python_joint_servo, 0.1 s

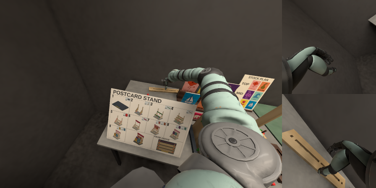R joints 75 75 -109 53 103 -28 49, 557 -628 56, 0 0 -100, 81 -59 0, 58, tips 12 4 104, 20 74 105, 5 75 105. L joints 35 120 -17 126 106 -42 43, 451 323 359, 26 -5 -96, -93 25 -26, 18, tips 13 -24 105, 20 -54 105, 6 -54 105. Torso joints 253. Base. Head -33 38. Camera 125 -48 584, 59 -43 -69, -54 -84 6
right.servo_j([1.301, 1.314, -1.896, 0.932, 1.795, -0.485, 0.854])
right.gripper.move(0.058)
right.move_thumb(0.012, 0.004, 0.104)
right.move_index(0.020, 0.074, 0.105)
right.move_middle(0.005, 0.075, 0.105)
left.servo_j([0.610, 2.103, -0.291, 2.196, 1.849, -0.726, 0.744])
left.gripper.move(0.018)
left.move_thumb(0.013, -0.024, 0.105)
left.move_index(0.020, -0.054, 0.105)
left.move_middle(0.006, -0.054, 0.105)
torso.move(0.253)
base.move(0.000, 0.000, 0.000)
head.move(-0.575, 0.659)

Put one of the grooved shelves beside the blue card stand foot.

right.servo_j([1.279, 1.295, -1.887, 0.907, 1.803, -0.473, 0.840])
right.move_thumb(0.013, 0.004, 0.105)
right.move_middle(0.005, 0.074, 0.106)
left.servo_j([0.609, 2.101, -0.289, 2.196, 1.848, -0.728, 0.745])
left.move_middle(0.006, -0.055, 0.105)
head.move(-0.573, 0.660)
